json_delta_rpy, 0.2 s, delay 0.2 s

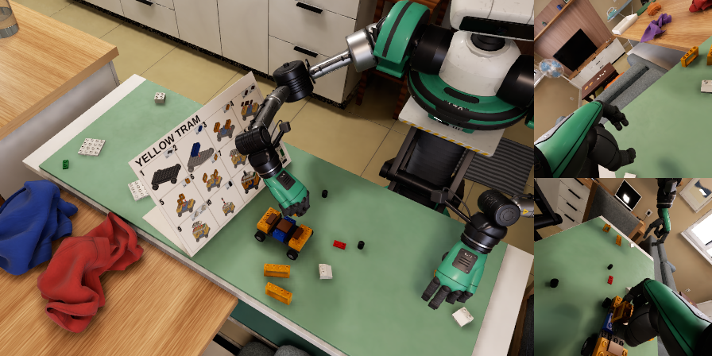R 548 -235 110, 1 1 -100, 6 100 1, 14, tips 16 27 124, 16 67 125, 6 45 63, -10 42 56, -22 41 51. L 579 138 145, 0 -1 -100, -100 6 0, 39, tips 15 -20 125, 24 -74 126, 6 -74 126, -10 -40 66, -21 -39 59. Base. Camera 1104 48 1017, -52 -34 -78, -54 84 0

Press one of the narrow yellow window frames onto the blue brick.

{"right": {"position": {"x": 0.0, "y": -0.1, "z": -0.6}, "rotation": {"roll": 0.2, "pitch": 0.1, "yaw": 0.1}, "grip": 0.00}}
